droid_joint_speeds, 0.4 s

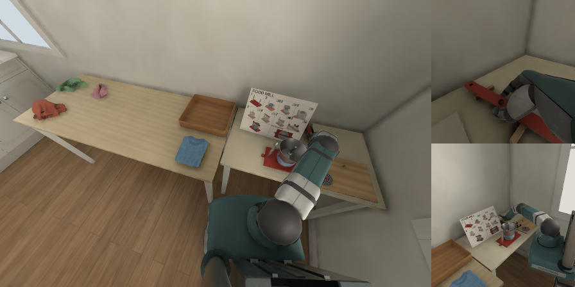R joints 42 86 49 -7 55, 679 -504 20, 64 9 -77, 13 -99 0, 12, tips 15 28 124, 15 65 125, 7 44 67. Torso joints 744. Base. Head 2 56. Camera 11 175 863, 55 2 -83, 3 -100 0

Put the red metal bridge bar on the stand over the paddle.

[0.02, -0.56, 0.76, -0.20, -0.01, 1.00, 0.000, -0.002, 0.001, 0.000, 0.001, 0.002, 0.000, 0.003, -0.007, 0.000, 0.000, 0.000, 0.000, 0.00, 0.00]
